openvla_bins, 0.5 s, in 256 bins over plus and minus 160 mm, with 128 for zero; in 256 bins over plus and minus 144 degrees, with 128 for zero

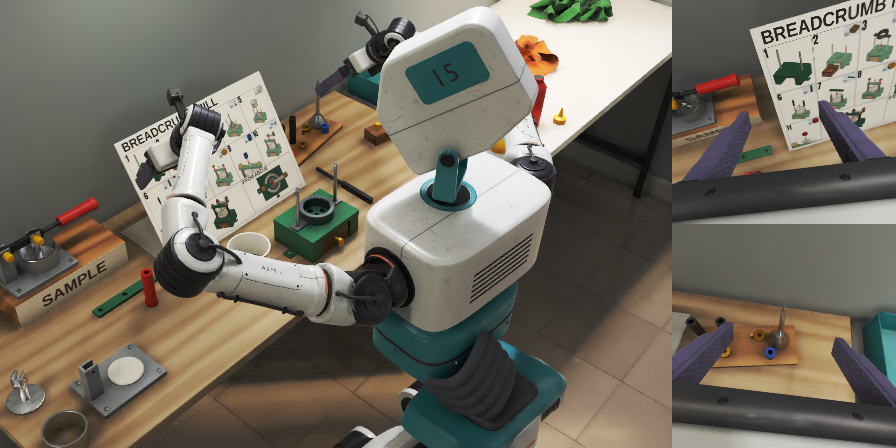R 7 -369 2100, -54 26 80, 66 -47 59, 128. L -345 -102 1645, -44 27 86, 76 -40 51, 88. Base. Camera 1231, 2 -77 -64

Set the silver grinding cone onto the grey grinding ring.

116 150 159 128 128 128 175 128 128 128 128 128 128 175 128 128 128
